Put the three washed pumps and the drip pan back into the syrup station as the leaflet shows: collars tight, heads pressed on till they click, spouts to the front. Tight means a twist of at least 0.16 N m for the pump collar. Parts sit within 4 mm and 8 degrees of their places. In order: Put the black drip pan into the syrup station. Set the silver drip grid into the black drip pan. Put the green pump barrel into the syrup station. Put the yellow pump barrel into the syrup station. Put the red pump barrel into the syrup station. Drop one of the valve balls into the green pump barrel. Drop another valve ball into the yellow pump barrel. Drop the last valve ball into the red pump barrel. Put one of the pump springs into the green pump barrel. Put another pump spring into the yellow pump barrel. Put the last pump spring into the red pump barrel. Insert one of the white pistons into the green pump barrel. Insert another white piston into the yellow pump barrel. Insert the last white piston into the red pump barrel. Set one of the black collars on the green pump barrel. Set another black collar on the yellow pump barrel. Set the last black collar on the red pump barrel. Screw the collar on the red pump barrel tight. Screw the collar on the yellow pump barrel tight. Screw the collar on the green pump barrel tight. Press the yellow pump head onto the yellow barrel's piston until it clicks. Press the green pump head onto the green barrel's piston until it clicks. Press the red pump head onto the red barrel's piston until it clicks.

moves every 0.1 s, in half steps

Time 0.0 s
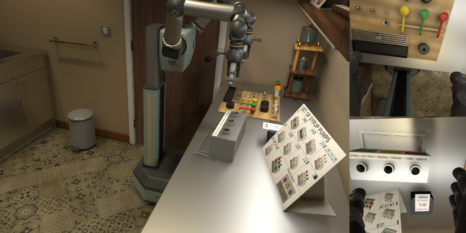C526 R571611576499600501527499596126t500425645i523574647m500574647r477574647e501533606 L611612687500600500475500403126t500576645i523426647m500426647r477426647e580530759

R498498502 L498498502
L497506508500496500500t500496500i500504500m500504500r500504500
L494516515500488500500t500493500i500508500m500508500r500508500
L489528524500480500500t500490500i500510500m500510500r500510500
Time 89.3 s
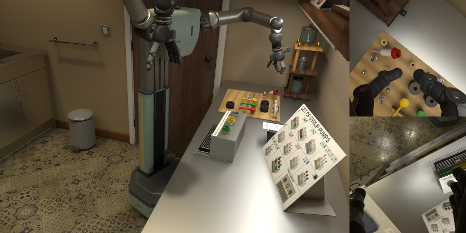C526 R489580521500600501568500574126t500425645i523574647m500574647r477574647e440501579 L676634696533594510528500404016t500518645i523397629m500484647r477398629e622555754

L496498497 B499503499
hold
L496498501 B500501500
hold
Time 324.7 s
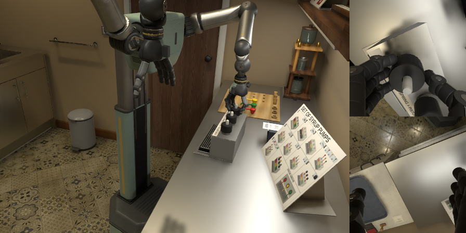C526 R483580455500600501558499581126t500425645i523574647m500574647r477574647e428501507 L583653580500600500555500417046t500532645i523476646m500467647r477475646e594540641

L497500504498604500500e500502498
L497500504500606500500e502504498
L497498504500606500500
L497500504500606500500e502504500
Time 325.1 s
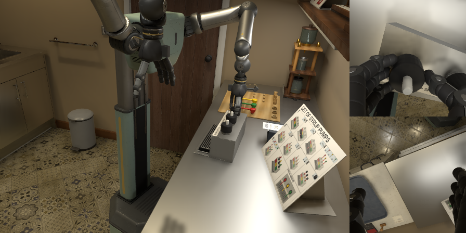C526 R483580455500600501558499581126t500425645i523574647m500574647r477574647e428501507 L583653579500600500479500402046t500532645i523476646m500467647r477475646e594539641

L497500504500604500500
L497498506500604500500e500498498
L499500506500604500500e502508500
L499500506500606502500
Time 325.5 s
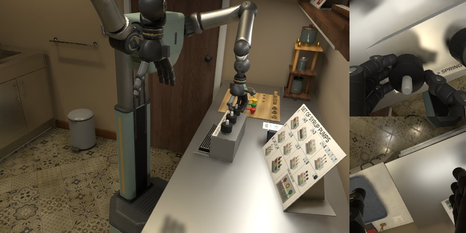C526 R483580455500600501558499581126t500425645i523574647m500574647r477574647e428501507 L583653579501600500416501445046t500532645i523476646m500467647r477475646e594539640

L499498506500600502500
L499500506498562500500
L501498504498522500500
hold
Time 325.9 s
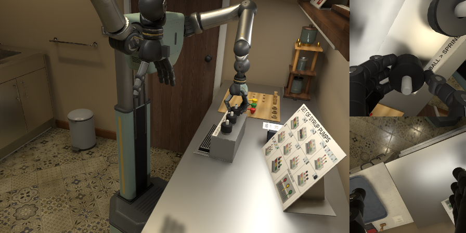C526 R483580455500600501558499581126t500425645i523574647m500574647r477574647e428501507 L583653580500600500400500490046t500531645i523476646m500467647r477475646e593538640

hold
L501498504500498500500t500491498m500509498r500502499
Lt500497500m500503500r500501500
L501498504500496500500t500501500i500499500m500499500r500499500
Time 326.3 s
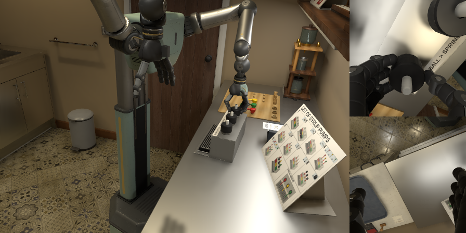C526 R483580455500600501558499581126t500425645i523574647m500574647r477574647e428501507 L583653580500600500401500490047t500532645i523476646m500467647r477475646e593538640

hold
L499500504500494500500i500498500m500499500r500499500
L498500502500488500500t500501500i500498500m500499500r500498500
L498498502500470500500t500503500i500496500m500497500r500496500
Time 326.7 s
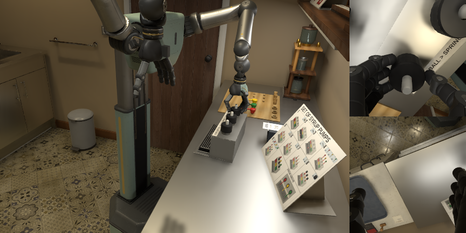C526 R483580455500600501558499581126t500425645i523574647m500574647r477574647e428501507 L583653580500600500401500484050t500534645i523474646m500465647r477474646e593538640

L500498502500450500500t500507500i500491501m500494500r500491501
L500498502500426500500t500508500i500488501m500493500r500489501
L498500502500406500500t500505500m500496499
L499500504500398500500i500494500m500499499r500494500e507520505
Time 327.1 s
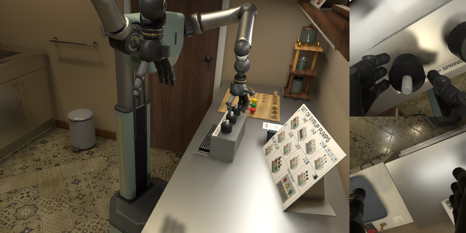C526 R483580455500600501558499581126t500425645i523574647m500574647r477574647e428501507 L583653580500600500423500436063t500540645i523464647m500459647r477464647e595542642

L499498504500396500500t500501500
L498498502500396500500m500501500
L500498502500396500500i500499500
L500500502500394500500e504518501
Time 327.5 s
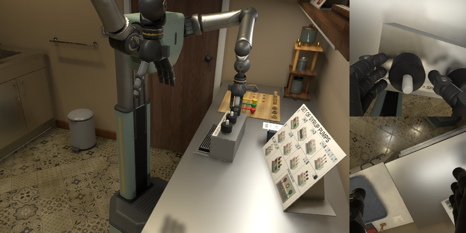C526 R483580455500600501558499581126t500425645i523574647m500574647r477574647e428501507 L583653580500600500491500400062t500541645i523461647m500460646r477461647e596547644

L498500502500396500500
L498498502500396500500
L501498504500396500500
L499500504500394500500
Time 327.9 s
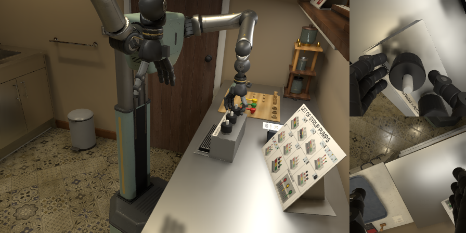C526 R483580455500600501558499581126t500425645i523574647m500574647r477574647e428501507 L583653580500600500564500424062t500541645i523461647m500461646r477461647e597551645

L498500502500396500500e502516498
L500498502500396500500
L500498502500394500500e497496492
L499500504502396500500
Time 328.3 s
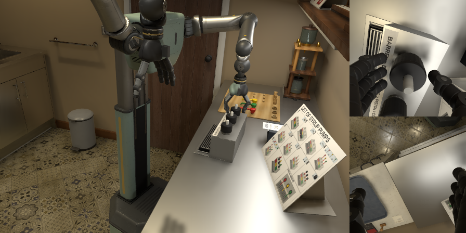C526 R483580455500600501558499581126t500425645i523574647m500574647r477574647e428501507 L583653580500600500600500493062t500541645i523461647m500461646r477461647e598553646

L498498502500396500500e502508500
L498498502500396500500e499500496
L499498504500394500500e497494492
L499500504500394500500
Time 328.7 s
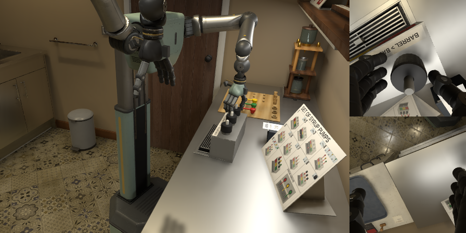C526 R483580455500600501558499581126t500425645i523574647m500574647r477574647e428501507 L583653580500600500575500566062t500541645i523461647m500461646r477461647e598552645

L500498502500396500500e502506502
L500498502500396500500e500492498
L500498502500396500500e500496498
L499500504500396500500
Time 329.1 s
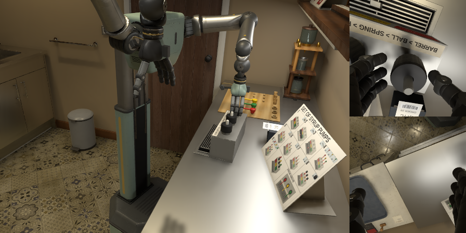C526 R483580455500600501558499581126t500425645i523574647m500574647r477574647e428501507 L583653580500600500507500600062t500541645i523461647m500461646r477461647e598553645

L499500504500402500500e500498500
L499500504500438500500e497484496
hold
hold
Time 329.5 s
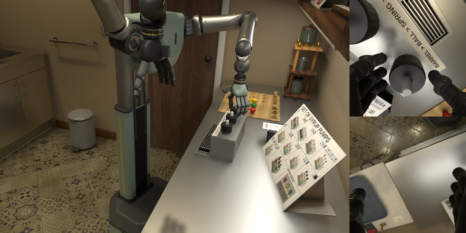C526 R483580455500600501558499581126t500425645i523574647m500574647r477574647e428501507 L583653580500600500461500592062t500541645i523461647m500461646r477461647e598552645

L500498502
L500498502t500498500i500502500m500502500r500502500
Lt500495500i500505500m500505500r500505500
L498498502498502500500t500491500i500509500m500508500r500509500
L498498502498506500500t500489500i500511500m500511500r500511500
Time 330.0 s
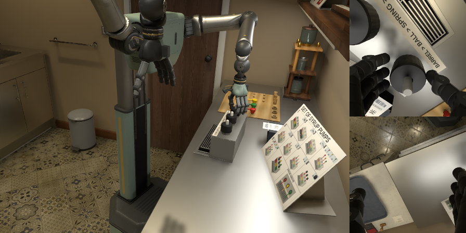C526 R483580455500600501558499581126t500425645i523574647m500574647r477574647e428501507 L583653580500600500462500592052t500536645i523467647m500466647r477467647e598552645

L501498504500512500500t500498500i500501500m500501500r500501500
L501498504500528500500t500495499i500501500m500501500r500501500
L500500502500546500500t500490498i500502499m500504499r500502499
L500500502500572500500t500487497i500505499m500506499r500505499e494482489
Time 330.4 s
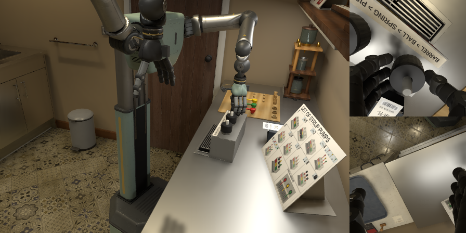C526 R483580455500600501558499581126t500425645i523574647m500574647r477574647e428501507 L583653580500600500488500599048t500533645i523470646m500467647r477470646e598551645

L500500502500594500500t500489497r500504499
L500498500498604500500t500487497i500505499m500509498r500505499
L500498498498608500500i500504499m500510498
L500498498498608500500r500504500e492478487
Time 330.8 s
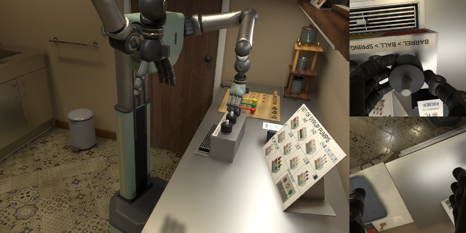C526 R484579455500600501558500581126t500425645i523574647m500574647r477574647e428501507 L583653580500600500561500580046t500531644i523475645m500467646r477474645e597547644

L498498498500608500500i500502500m500510499
L498498498500606500500t500487497r500502500
L496498499498604500500e493480491
L496498499498606500500m500511498
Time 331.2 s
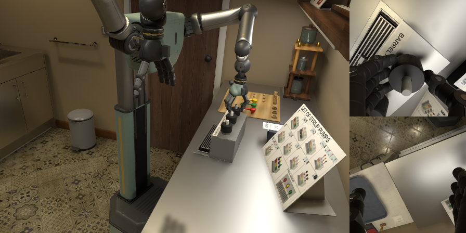C526 R484580455500600501558499581126t500425645i523574647m500574647r477574647e428501507 L583653580500600500599500512046t500531644i523476645m500467647r477475646e595542642

L496500501498608500500
L494500501500606500500e497496492
L494498501500606500500
L494498501500606500500
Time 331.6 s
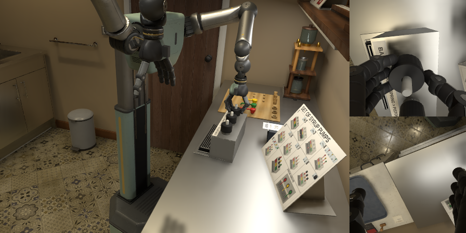C526 R484580455500600501558499581126t500425645i523574647m500574647r477574647e428501507 L584654580500600500578500438046t500531644i523476646m500467647r477475646e594540641

L494500501498606500500e502506498
L494498503498606500500
L494500503500606500500e502504498
L494500503500606500500e502508498
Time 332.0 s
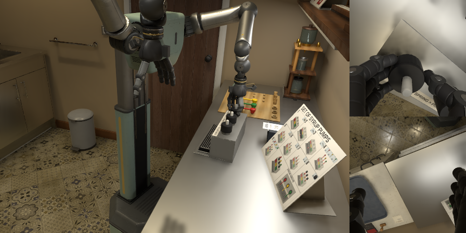C526 R483580455500600501558499581126t500425645i523574647m500574647r477574647e428501507 L583654579501600500510500401046t500531644i523476646m500467647r477475646e594540640

L495498505500606500500
L495500505500606500500e500502498
L497500504500606500500
L497498506500606502500e502504500
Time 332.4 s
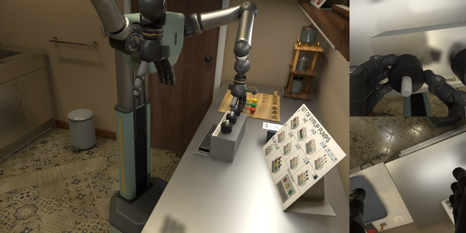C526 R483580455500600501558499581126t500425645i523574647m500574647r477574647e428501507 L583654579501600500436500423046t500531644i523476646m500467647r477474646e594540640

L497500506500606502500e504508501
L499500506500606500500
L499498506498598500500
L499500506500560500500
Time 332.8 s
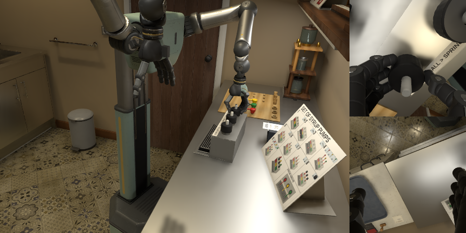C526 R483580455500600501558499581126t500425645i523574647m500574647r477574647e428501507 L583654579500600500401500486046t500531644i523476646m500467647r477474646e593539640

L501498504500522500500
hold
hold
L501498504500498500500t500491499m500509499
L501498504500496500500t500497500m500503500r500501500
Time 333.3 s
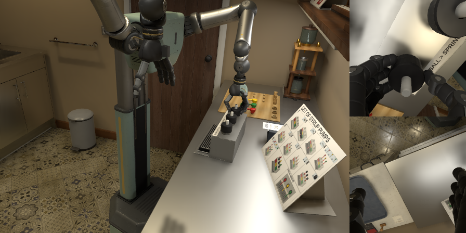C526 R483580455500600501558499581126t500425645i523574647m500574647r477574647e428501507 L583654579501600500401501489046t500531645i523476646m500467647r477474646e593538639

Lt500501500i500499500m500499500r500499500
L501500504500496500500
L501500504500492500500i500498500m500499500r500499500
L501498504500488500500t500500499i500498500m500499500r500498500
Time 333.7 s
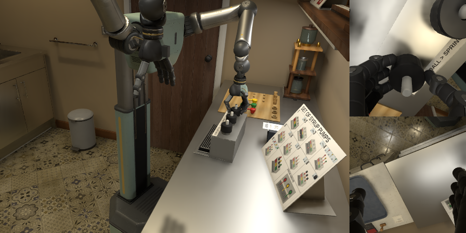C526 R483580455500600501558499581126t500425645i523574647m500574647r477574647e428501507 L583654580501600500401501486050t500533645i523475646m500465647r477473646e593538640

L501498504498472500500t500502500i500496500m500497500r500496500
L498500502498450500500t500507500i500491501m500494500r500491501
L498500502500426500500t500510500i500488501m500493500r500489501
L500500502500406500500t500508500m500495500r500491500e504516501
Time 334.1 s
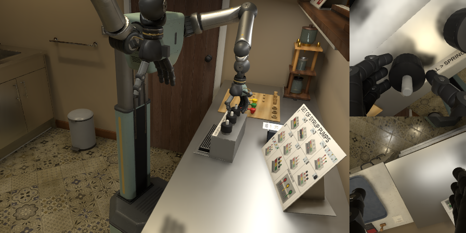C526 R483580455500600501558499581126t500425645i523574647m500574647r477574647e428501507 L583654580500600500412500452060t500538645i523467646m500461647r477466647e594541641

L500498502500396500500t500503500i500494500m500498500
L499498504500394500500i500497500m500501500
L498498502500396500500r500499500
L498498502500394500500
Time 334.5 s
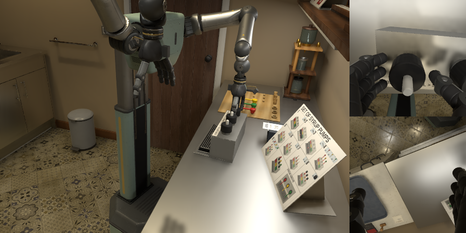C526 R483580455500600501558499581126t500425645i523574647m500574647r477574647e428501507 L583654580500600500472500404065t500542645i523461647m500459647r477461646e596545643

L499500504500394500500
L499500504500394500500e504518503
L500498502500398500500
L498498502500396500500
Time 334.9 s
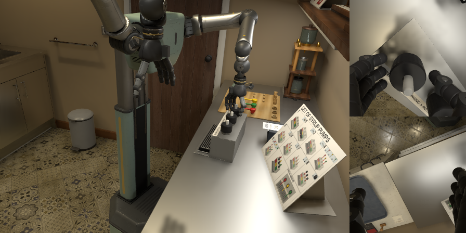C526 R483580455500600501558499581126t500425645i523574647m500574647r477574647e428501507 L583654580500600500549500413064t500542645i523461647m500460647r477461646e597550644

L498500502500396500500
L500500502500396500500e502514500
L501498504500396500500
L498498502500396500500e499502496
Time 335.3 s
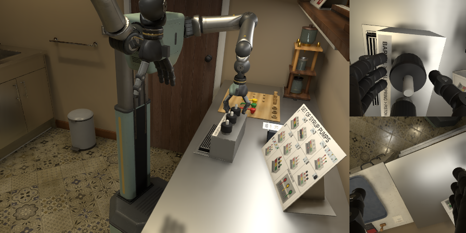C526 R483580455500600501558499581126t500425645i523574647m500574647r477574647e428501507 L583654580501600500596499473064t500542645i523461647m500460647r477461646e598553646

L498500502500394500500e499496496
L498498502500396500500
L499498504500396500500e500502498
L501500504500394500500e500494498
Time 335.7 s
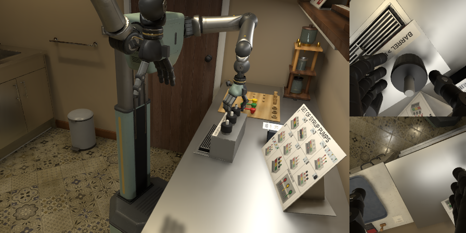C526 R483580455500600501558499581126t500425645i523574647m500574647r477574647e428501507 L583654580500600500587500549064t500542645i523461647m500460647r477461646e598553645

L500498502500394500500
L498498502500394500500e502508502
L499500504500394500500e500494500
L500498502500396500500
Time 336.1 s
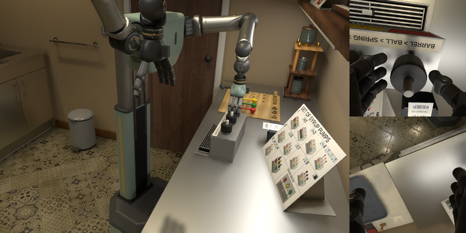C526 R483580455500600501558499581126t500425645i523574647m500574647r477574647e428501507 L583654580500600500526500597064t500542645i523461647m500460647r477461646e598553645

L498498502500396500500e502508502
L499500504500402500500e500494500
L501498504500440500500
Le497490494
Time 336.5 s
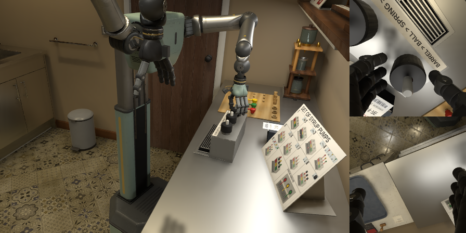C526 R483580455500600501558499581126t500425645i523574647m500574647r477574647e428501507 L583654580500600500462500592064t500542645i523461647m500460647r477461646e598553645

hold
L498498502498500500500
hold
Lt500498500i500502500m500502500r500502500
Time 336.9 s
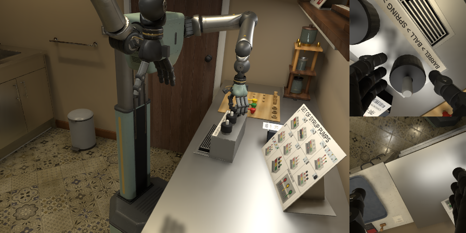C526 R483580455500600501558499581126t500425645i523574647m500574647r477574647e428501507 L583654580500600500460500592064t500542645i523461647m500460647r477461646e598552645

Lt500495500i500505500m500505500r500505500
L500500502500502500500t500491500i500509500m500508500r500509500
L500500502500506500500t500489500i500511500m500511500r500511500
L498498502500512500500t500490500i500505500m500506500r500505500
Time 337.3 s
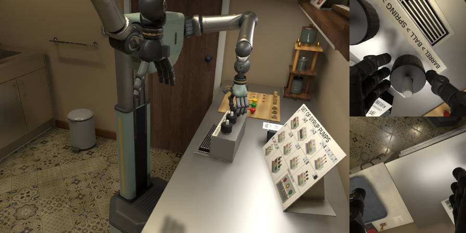C526 R483580455500600501558499581126t500425645i523574647m500574647r477574647e428501507 L583654580500600500462500593050t500535645i523469647m500467647r477468647e598552645

L498498502500528500500t500501500i500505500m500506500r500505500
L500498502500548500500t500498500i500501500m500503499r500501500
L500498502500574500500t500492498i500503499m500506498r500503499
L499500504500594500500t500486497i500505499m500507498r500505499e495480493
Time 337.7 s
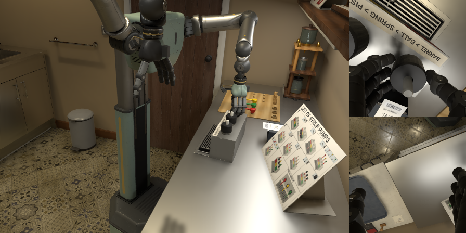C526 R483580455500600501558499581126t500425645i523574647m500574647r477574647e428501507 L583654580500600500496500600048t500534645i523472647m500468647r477472646e597551644

L498498502498604500500t500485497
L500498502498604500500t500486497i500505499m500510498r500505499
L500498500498604500500m500511498e495482491
L498498498500606500500
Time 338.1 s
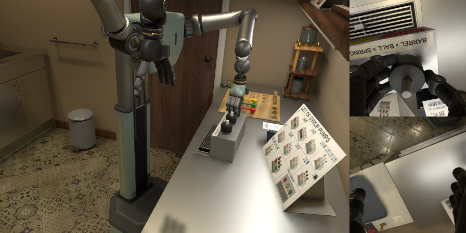C526 R484579455500600501558500581126t500425645i523574647m500574647r477574647e428501507 L583654580500600500568500574046t500532645i523477646m500467647r477475646e596546643

L498498500500606500500e492478487
L498498500498604500500
L496498501498606500500e490478487
L496498501498606500500
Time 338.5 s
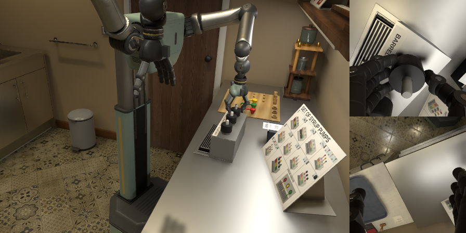C526 R484580455500600501558499581126t500425645i523574647m500574647r477574647e428501507 L583654580500600500600500502046t500532645i523477646m500468647r477475646e594541641

L496498501500604500500e497494492
L496498501500604500500
L496498501500606500500e502506500
L494498503498606500500
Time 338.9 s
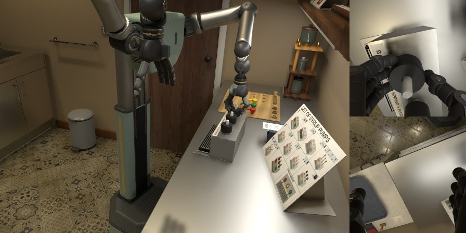C526 R484580455500600501558499581126t500425645i523574647m500574647r477574647e428501507 L583654580501600500572500430046t500532645i523477646m500467647r477475646e594540640

L494498503498604500500
L494498503500606500500e502506498
L494498503500606500500
L496498503500606500500e499500496
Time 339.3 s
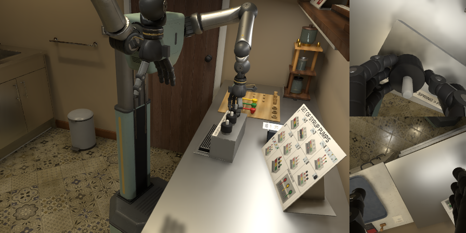C526 R484580455500600501558499581126t500425645i523574647m500574647r477574647e428501507 L583654579500600500501500400046t500532645i523477646m500467647r477475646e594540641

L497498504500604500500e502506498
L497498504500606500500
L497498504500606500500e500502498
L497498504500608500500e500502498
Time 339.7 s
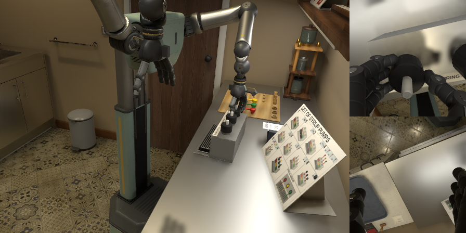C526 R483580455500600501558499581126t500425645i523574647m500574647r477574647e428501507 L583654579501600500429500429046t500531645i523477646m500467647r477475646e594540640

L499498504500604500500
L499498504500598500500
L499498504500562500500
hold
